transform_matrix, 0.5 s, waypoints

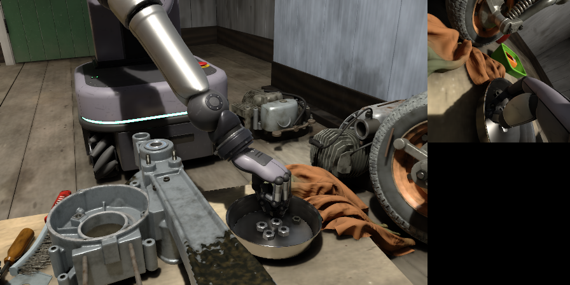R 617 91 108, 12 6 -99, 76 64 13, 4, tips 13 27 104, 13 50 106, 6 38 54, -9 36 48. Camera 1096 -178 465, -87 30 -39, 34 94 -4
matrix: -0.636 0.761 0.125 0.617 0.770 0.635 0.056 0.091 -0.036 0.132 -0.991 0.108; gripper: 0.004; thumb: 0.013 0.027 0.104; index: 0.013 0.050 0.106; middle: 0.006 0.038 0.054; ring: -0.009 0.036 0.048

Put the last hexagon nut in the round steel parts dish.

matrix: -0.636 0.761 0.124 0.617 0.770 0.635 0.055 0.091 -0.037 0.131 -0.991 0.107; gripper: 0.010; thumb: 0.013 0.023 0.105; index: 0.012 0.053 0.105; middle: 0.005 0.037 0.055
